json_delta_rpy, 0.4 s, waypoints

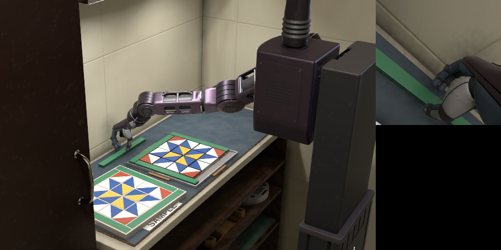R 652 -61 35, 2 0 -100, 100 1 1, 28, tips 13 19 104, 20 60 105, 5 60 105, -8 34 56, -18 33 50. Base. Camera -461 1261 933, 49 -76 -43, -84 -55 1

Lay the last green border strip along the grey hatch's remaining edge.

{"arm": {"position": {"x": 0.0, "y": 0.2, "z": -12.7}, "rotation": {"roll": 0.2, "pitch": -0.1, "yaw": 0.0}, "grip": 0.29, "thumb": {"thumb_x": 0.0, "thumb_y": 4.0, "thumb_z": 0.0}, "index": {"index_x": 0.0, "index_y": -5.0, "index_z": 0.0}, "middle": {"middle_x": 0.0, "middle_y": -4.0, "middle_z": 0.0}, "ring": {"ring_x": 0.0, "ring_y": 0.0, "ring_z": 0.1}, "little": {"little_x": 0.2, "little_y": 0.0, "little_z": 0.1}}}
